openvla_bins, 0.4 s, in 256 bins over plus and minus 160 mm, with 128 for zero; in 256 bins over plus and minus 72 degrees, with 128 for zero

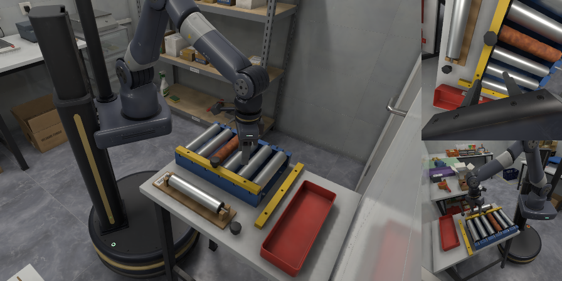R 95 38 789, -1 80 61, -3 -61 80, 50. Base. Camera 1430, 1 -79 -61

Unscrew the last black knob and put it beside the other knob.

71 130 145 127 170 159 116 128 128 128
